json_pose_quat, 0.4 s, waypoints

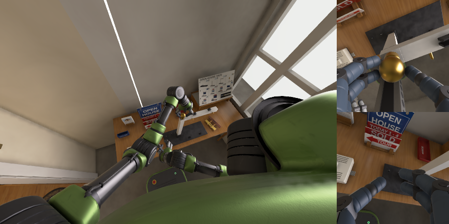R 318 -72 1034, 73 -14 -67, 18 -90 39, 20, tips 0 -19 146, 12 17 147, -12 18 147. L 445 -263 1127, 0 1 -100, -46 -89 -1, 35, tips 0 26 144, 12 -27 147, -12 -25 146. Base. Camera 97 -25 1822, 50 -18 -85, -34 -94 0
{"right": {"position": [0.318, -0.072, 1.034], "rotation": [0.147, 0.899, 0.162, 0.378], "gripper": 0.020, "thumb": [0.000, -0.019, 0.146], "index": [0.012, 0.017, 0.147], "middle": [-0.012, 0.018, 0.147]}, "left": {"position": [0.445, -0.263, 1.127], "rotation": [0.005, -0.972, 0.237, 0.003], "gripper": 0.035, "thumb": [0.000, 0.026, 0.144], "index": [0.012, -0.027, 0.147], "middle": [-0.012, -0.025, 0.146]}, "base": [0.000, 0.000, 0.000]}

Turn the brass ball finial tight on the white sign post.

{"right": {"rotation": [0.146, 0.899, 0.158, 0.381], "index": [0.012, 0.019, 0.147]}, "left": {"position": [0.446, -0.264, 1.127], "rotation": [0.000, -0.980, -0.200, 0.001], "gripper": 0.030, "thumb": [0.000, 0.024, 0.145], "index": [0.012, -0.022, 0.147], "middle": [-0.012, -0.022, 0.146]}}
